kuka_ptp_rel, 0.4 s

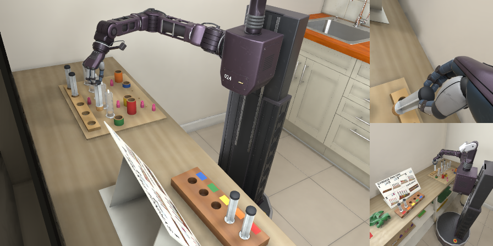R joints 112 82 -108 97 94 -56 -2, 489 -391 205, 0 0 -100, 96 28 0, 20, tips 13 22 104, 20 55 105, 5 56 105, -8 34 48, -18 34 43. Torso joints 638. Base. Camera 1055 584 765, -62 -55 -56, -69 72 6

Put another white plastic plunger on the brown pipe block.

PTP_REL {A1 1.93, A2 -6.71, A3 -2.97, A4 13.44, A5 -11.33, A6 1.09, A7 23.36}
GRIP(5.6)
SET_ring({ring_x 0.1, ring_y 1.0, ring_z -0.7})
SET_torso({t1 -3.7})
